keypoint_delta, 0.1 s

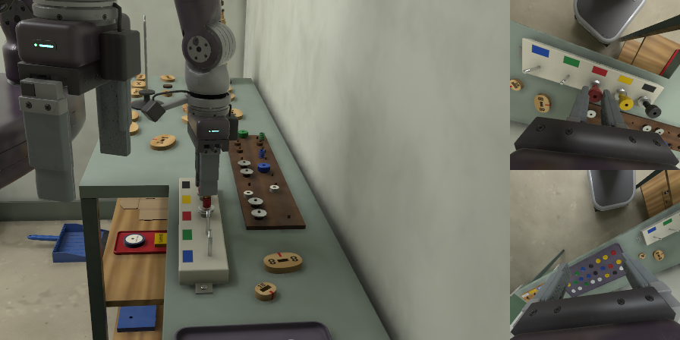R -137 178 422, 0 100 0, 20 0 98, 94. L -61 357 775, 0 100 0, -28 0 96, 25. Base. Camera 442, 2 39 92, 100 -5 0

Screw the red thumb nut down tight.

R500500500500500500500500500 L501501500521499496479499505 B500500500
